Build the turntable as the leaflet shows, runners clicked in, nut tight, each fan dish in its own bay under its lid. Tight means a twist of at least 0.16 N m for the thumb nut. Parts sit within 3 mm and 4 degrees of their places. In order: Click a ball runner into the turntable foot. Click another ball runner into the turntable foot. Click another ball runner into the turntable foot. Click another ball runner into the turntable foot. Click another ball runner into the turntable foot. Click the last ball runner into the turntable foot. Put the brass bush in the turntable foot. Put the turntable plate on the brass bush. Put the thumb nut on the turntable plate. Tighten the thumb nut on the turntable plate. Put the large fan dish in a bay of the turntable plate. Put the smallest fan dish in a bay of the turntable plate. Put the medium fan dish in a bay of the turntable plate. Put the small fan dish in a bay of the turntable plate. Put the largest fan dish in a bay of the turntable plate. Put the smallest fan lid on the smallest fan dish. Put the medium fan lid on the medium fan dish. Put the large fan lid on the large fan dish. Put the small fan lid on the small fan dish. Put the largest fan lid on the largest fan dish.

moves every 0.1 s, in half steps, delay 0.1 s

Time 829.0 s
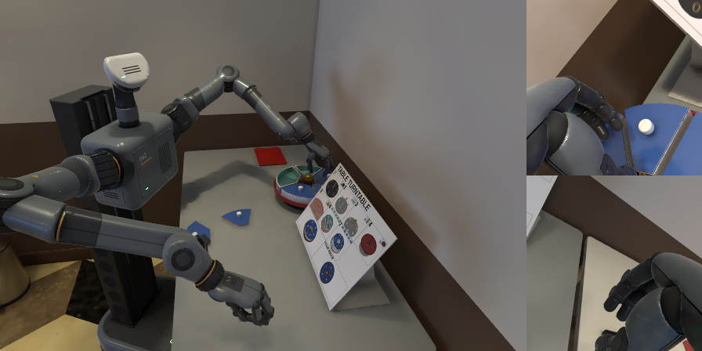C531 R496659368517599498597483482026t516525623i525568624m506568624r487540567e377595381 L560671550501600499404501528040t517481624i526425624m506425624r487460566e465590603

L439494441502462500500
L439494439502464498500
L439496439502464500500
L437498441500462502500
L437498441500462502500
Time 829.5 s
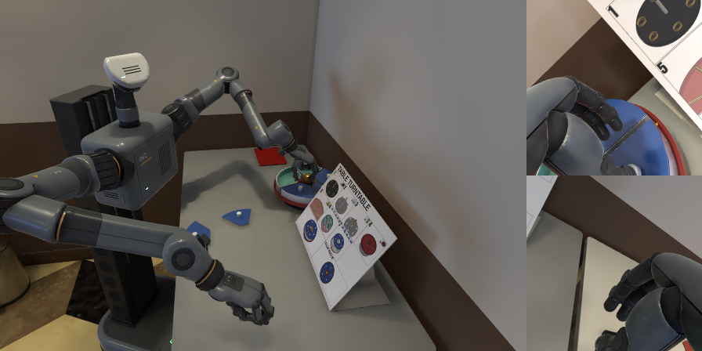C531 R496658369517599497597483482026t516525623i525568624m506568624r487540567e377595381 L543670535502600500400502494040t517481624i526425624m506425624r487460566e466591603

L437498441502464502500e536478447
L437504441502464502500e541476434
L437514441502464502500
L445534446502466502500
L454556456502472502500
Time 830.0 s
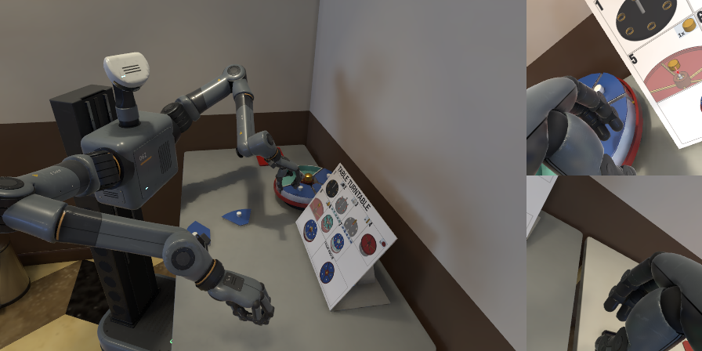C531 R496658368517599497597483482026t516525623i525568624m506568624r487540567e377595381 L526670519501600501408502460040t517481624i526425624m506425624r487460566e475587589

L469562470500482502500
L485554487500492502500
L496532498
L498512500500500500500
hold
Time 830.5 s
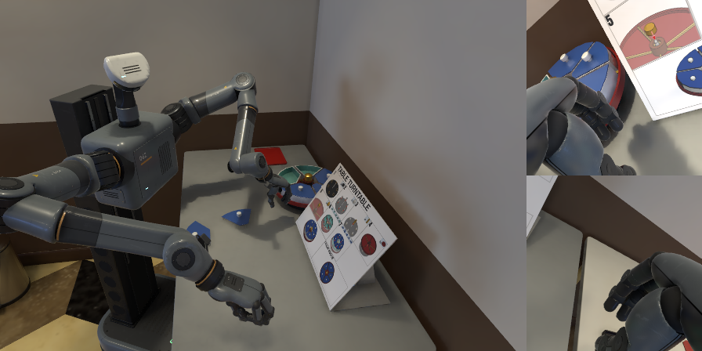C531 R496659368517599497597483482026t516525623i525568624m506568624r487540567e377595381 L519684512500600502415501447040t517481624i526425624m506425624r487460566e483592577

hold
hold
B493500500
B479500500
B464500500
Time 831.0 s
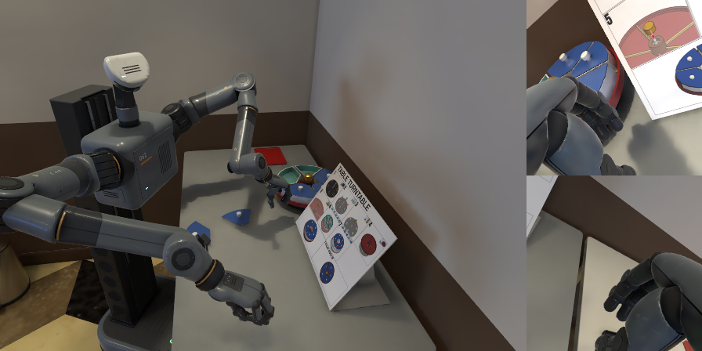C531 R496659369516599498597483482026t516525623i525568624m506568624r487540567e376595382 L519684512500600502415501447040t517481624i526425624m506425624r487460566e483592577

B453500499
B447500498
B448500498
B457500499
B470500499
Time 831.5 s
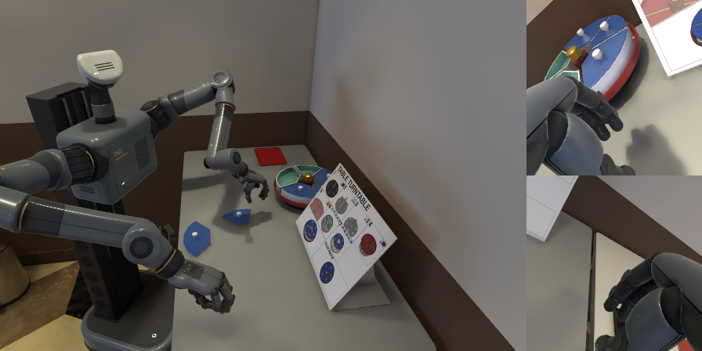C531 R472658376517599497597483482026t516525623i525568624m506568624r487540567e354595389 L495683520500600502415501447040t517481624i526425624m506425624r487460566e460592584

L506504499
hold
R508506497500500502500
hold
hold
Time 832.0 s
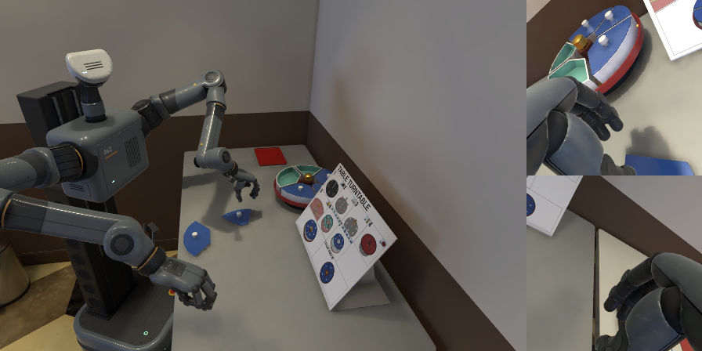C531 R465659378516599497597483481026t516525623i525568624m506568624r487540567e346595391 L489684521500600502415501448040t517481624i526425624m506425624r487460566e453592586

hold
hold
hold
hold
hold
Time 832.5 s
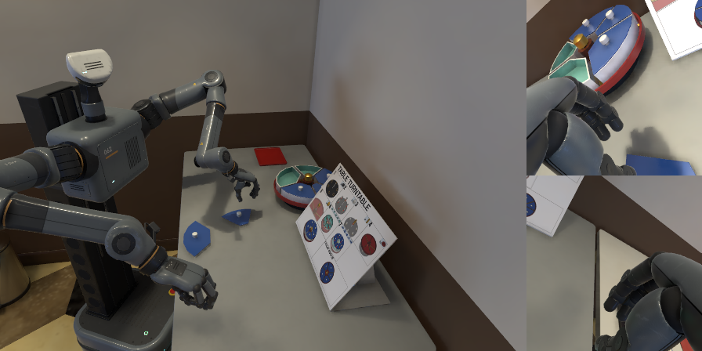C531 R465659378516599497597483482026t516525623i525568624m506568624r487540567e346595391 L488684522500600502415501447040t517481624i526425624m506425624r487460566e453592586

L488512499500496500500
L480528498498490500500
L471540494498486500500
L469542495498484500500
L474536496498486500500
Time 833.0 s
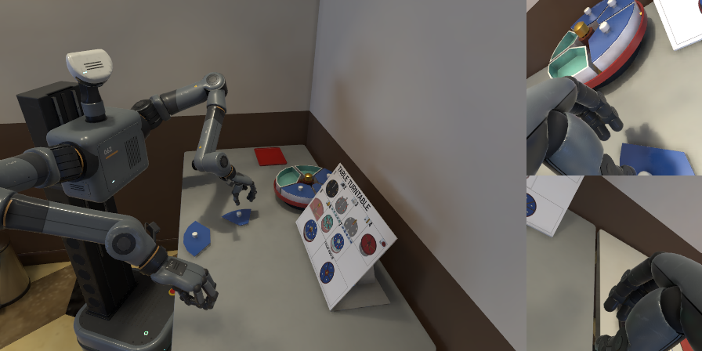C531 R465658378516599497597483482026t516525623i525568624m506568624r487540567e346595391 L485689521500600501418501442040t517481624i526425624m506425624r487460566e454594584

L480526498498490498500
L490514499
L496504498
hold
L500500500
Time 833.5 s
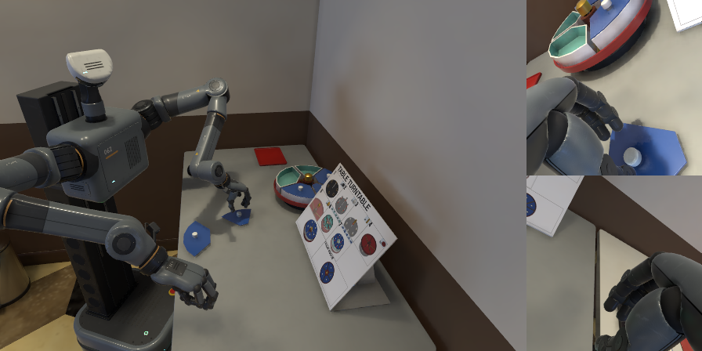C531 R465659378516599497597483482026t516525623i525568624m506568624r487540567e346595391 L480695520501600500423500436040t517481624i526425624m506425624r487460566e456598581

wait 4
L500502500
hold
L500500500
hold
L500504500t500495500i500504500m500505500
L500516500
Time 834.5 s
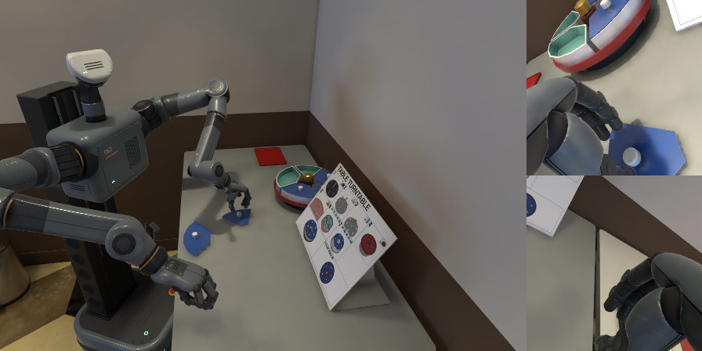C531 R465659378516599497597483482026t516525623i525568624m506568624r487540567e346595391 L480695520500600500423500436040t517481624i526425624m506425624r487460566e457598581

L500526502t500495500i500504500e505508488
L500530502t500496500i500504500m500505500
L500526500t500496500i500504500
L500520500t500496500i500504500m500504500
L500512500t500496500i500504500m500505500
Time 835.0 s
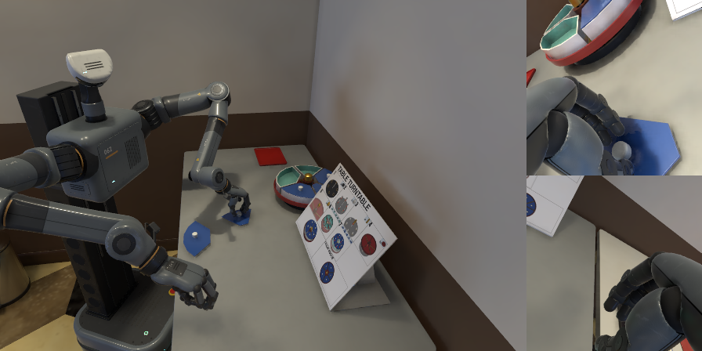C531 R465659378516599497597483482026t516525623i525568624m506568624r487540567e346595391 L480702520500600500423500436025t517474624i525432624m506433624r487460566e458601578

Lt500496500i500504500
Lt500496500i500504500m500505500
Lt500495500i500504500m500505500
Lt500495500i500504500m500505500
Lt500500499i500499500m500502500
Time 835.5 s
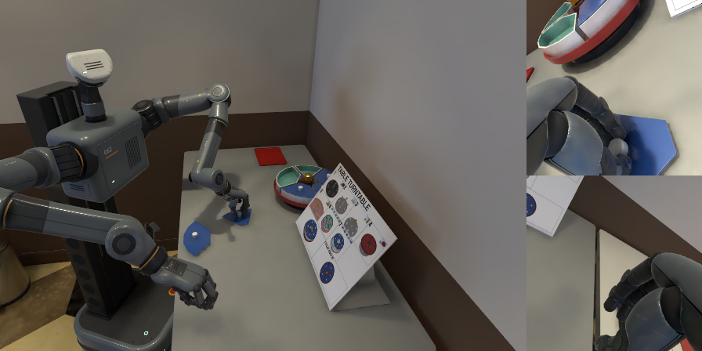C531 R465659378516599497597483482026t516525623i525568624m506568624r487540567e346595391 L480703520500600500423500436014t517469624i525438625m506440625r487460566e458602578

Lt500495498i500501499m500501499
Lt501490497i500504499m500503498r500499498
Lt501489497m500504498r500500497
Lt501492498m500503498
L500486500r500500497
L502464502r500500497
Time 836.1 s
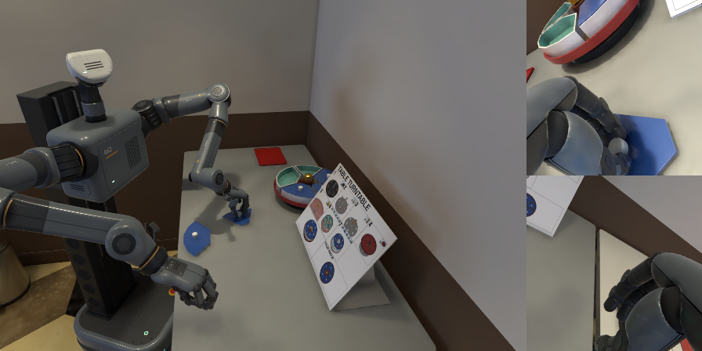C531 R465659378516599497597483482026t516525623i525568624m506568624r487540567e346595391 L480703520500600500423500436012t517467623i525437625m506440624r487460563e458602578

L511438507500502500500i500505498m500503499
L522420518502504500500t501492498r500500497
L537416533500508500500t501491498m500504499e466454551
L552428546500512500500t501489497i500506498r500499497
L565440557500514500500
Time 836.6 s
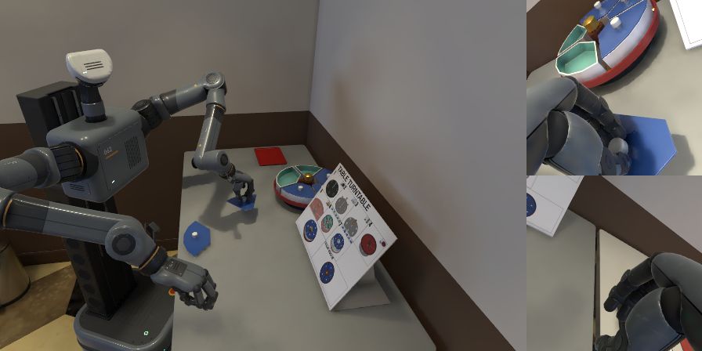C531 R465659378516599497597483482026t516525623i525568624m506568624r487540567e346595391 L486685525501600500420500440012t517467623i525438624m506441624r487460559e453593587

L572456562500516500500
L576468566500516500500m500505498r500499499
L580476567500516498500e466498549
L580480567500516498500e469500541
L580480567500516498500e475504534
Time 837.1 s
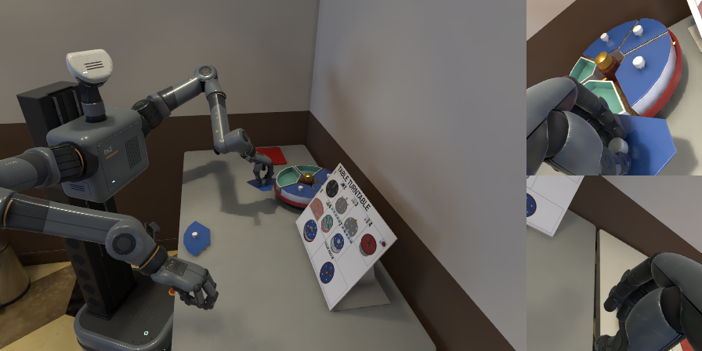C531 R465658378516599497597483482026t516525623i525568624m506568624r487540567e346595391 L507675542501600500412501452011t517467623i525438624m506441624r487458557e443591603

L578480568498516498500e478506528
L578480570498516498500
L578482568500516498500
L580482567500518500500
L580482567500518500500
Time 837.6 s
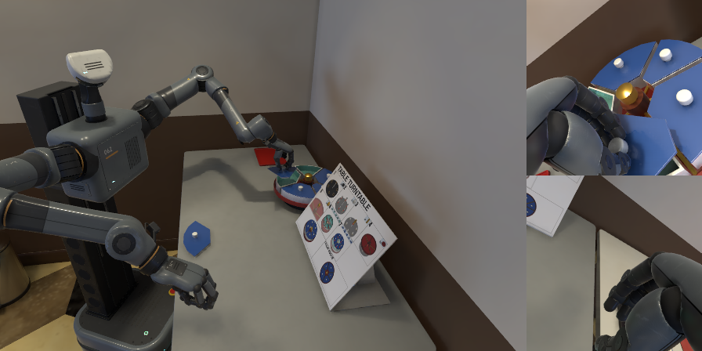C531 R465658378516599497597483482026t516525623i525568624m506568624r487540567e346595391 L528670561501600500406501466011t517467623i525438624m506441624r487458557e438592610

L580480567498516498500e507502493
L578486568498516498500e515504487
L580492567500516498500e522510480
L574514562500516498500e528520476
L563538551500514498500e534530471
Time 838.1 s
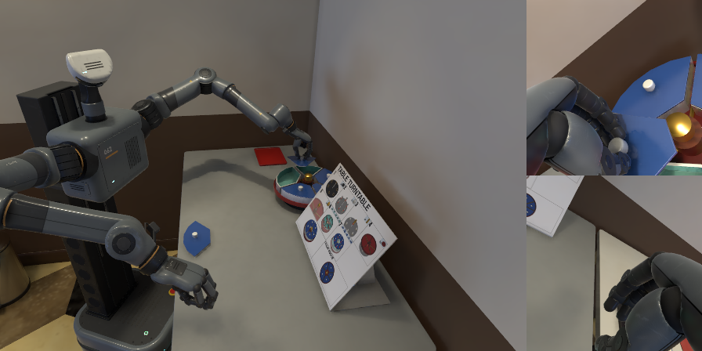C531 R465658378516599497597483482026t516525623i525568624m506568624r487540567e346595391 L549666579501600499402501482011t517467623i525438624m506441624r487458557e441594607

L543552536500508498500
L522552518500504498500
L506536505
L500516500
hold
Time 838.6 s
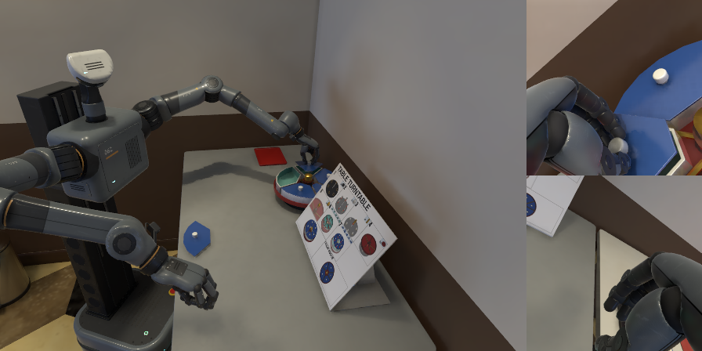C531 R465659378516599497597483482026t516525623i525568624m506568624r487540567e346595391 L558677586502600498401502488011t517467623i525438624m506441624r487458557e447601602

hold
hold
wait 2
L500498498
hold
hold
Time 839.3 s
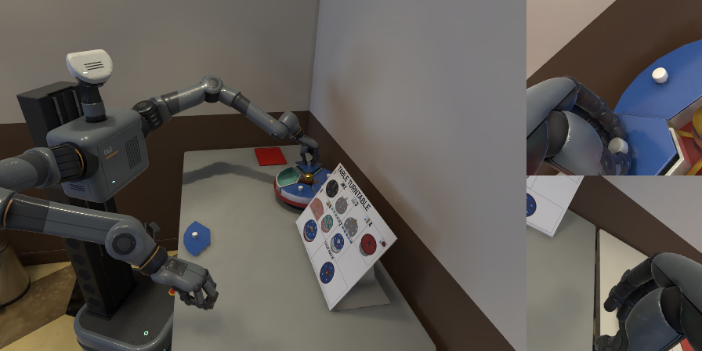C531 R465658378516599497597483482026t516525623i525568624m506568624r487540567e346595391 L557678586502600498401502487011t517467623i525438624m506441624r487458557e447601602

hold
L498510498502500500500
L498522496506500501500
L500524498
L500520500
hold
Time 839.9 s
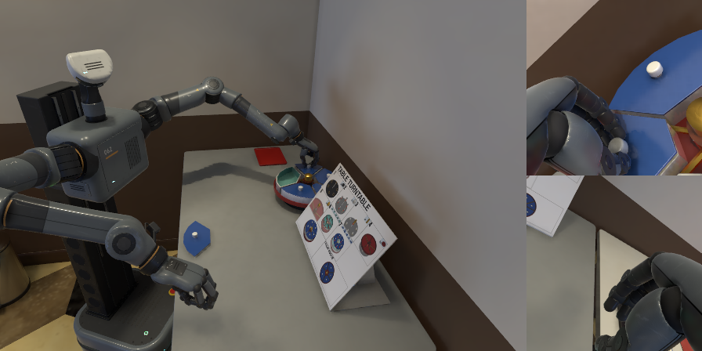C531 R465659378516599497597483482026t516525623i525568624m506568624r487540567e346595391 L557681585501600501401502487011t517467623i525438624m506441624r487458557e449603601

hold
L500502500
hold
Lt502492498i500504499m500503499r500499500
L500500500t501497500i500501500m500501500r500499500
Lt500501500i500499500m500499500r500501500
L500500500t500501500i500499500m500499500r500501500
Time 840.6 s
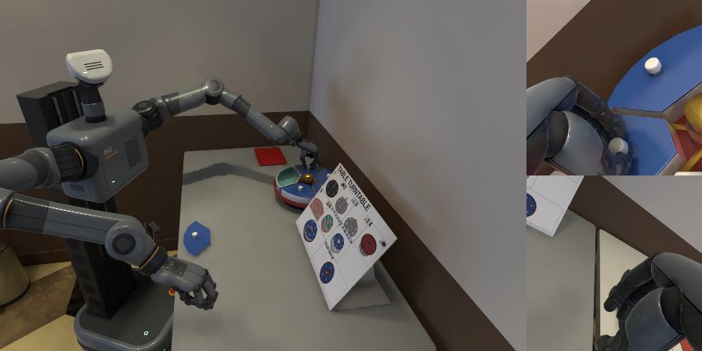C531 R465658378516599497597483482026t516525623i525568624m506568624r487540567e346595391 L557682585502600501401502487014t517468624i525437624m506440624r487458557e449603601

Lt500502500i500498500m500498500
L500498500t500502500i500498500m500497500
L500494500t500506500i501494500m500492500r500500501
L500472498t500511500i501489500m500487500r500501505
L495448492i501491500r500502506e489474507
L480436474i500495500r500501506e481462512
L462442451500498500500r500500505e475460516
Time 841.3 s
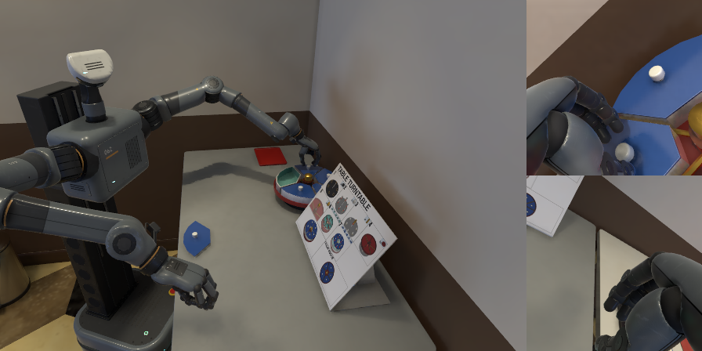C531 R466658378516599497597483482026t516525623i525568624m506568624r487540567e346595391 L557677585502600501401502487035t517478624i526426625m506428624r487459561e448601602

L444466433
L435492419500496500500t500501500r500500502
L432512413500496502500r500500501
L432518413500496502500
L429522416e500494498
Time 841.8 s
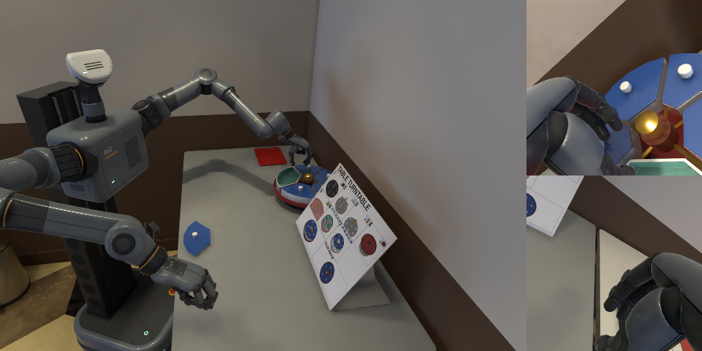C531 R465658378516599497597483482026t516525623i525568624m506568624r487540567e346595391 L543670567502600501401502485039t517481624i526425625m506426624r487460566e442594606

L427522418498496502500e503492492
L425522420e505492490
L423520422500496500500
L423520424
L419522425500498502500
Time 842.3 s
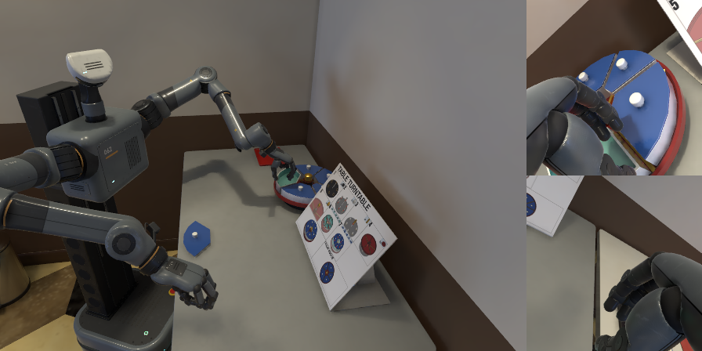C531 R465658378516599497597483482026t516525623i525568624m506568624r487540567e346595391 L523676545502600501402502481039t517481624i526425625m506426624r487460566e443592605

L419520427498496502500e518496472
L418518429e519492466
L414518431500498502500
L412518433500496502500
L412518435
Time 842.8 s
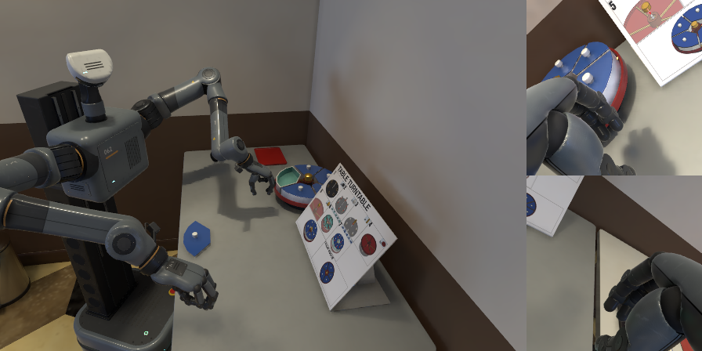C531 R465658378516599497597483482026t516525623i525568624m506568624r487540567e346595391 L500681525501600500402501479039t517481624i526425625m506426624r487460566e448592597

L410518437500498500500
L409518440500498500500e527502438
L407516442500496502500e524500432
L405516444e524508428
L407516444500498502500e521514422
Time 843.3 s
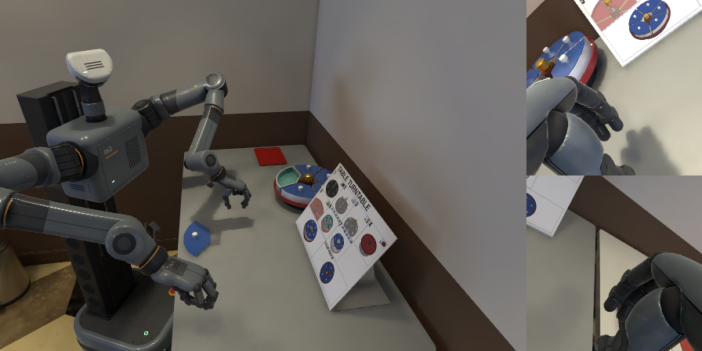C531 R465658378516599497597483482026t516525623i525568624m506568624r487540567e346595391 L476686509501600500403501475039t517481624i526425625m506426624r487460566e455593582

L407518442500498500500e519516412
L407518444500498500500e514520410
L409516446500498502500e506524407
L415516449500496502500e500526410
L437520463
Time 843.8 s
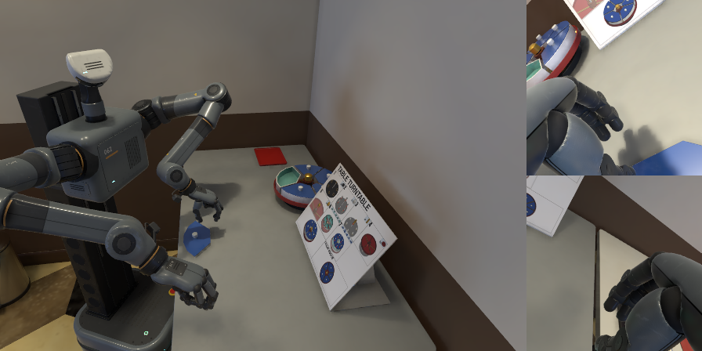C531 R465658378516599497597483482026t516525623i525568624m506568624r487540567e346595391 L451691493500600500404500473039t517481624i526425625m506426624r487460566e459598559

L460524477
L483516489498500500500
L496506498
hold
hold
